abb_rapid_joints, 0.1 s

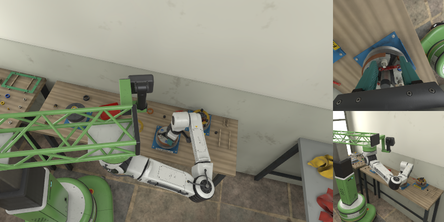R joints 29 73 -95 119 -105 93 131, 620 196 76, -4 3 -100, -66 -75 0, 50. Torso joints 416. Base. Camera 374 -378 1313, 16 52 -84, 98 -15 10
MoveAbsJ [29.2,72.5,-94.5,118.9,-105.1,92.8,131.4], vmax, fine, tool0;
g_MoveTo 50.1;
Set_torso [416.2];
Set_base [0.0,0.0,0.0];

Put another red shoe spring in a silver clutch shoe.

MoveAbsJ [29.3,72.4,-94.7,118.7,-105.4,92.5,131.1], vmax, fine, tool0;
g_MoveTo 45.3;
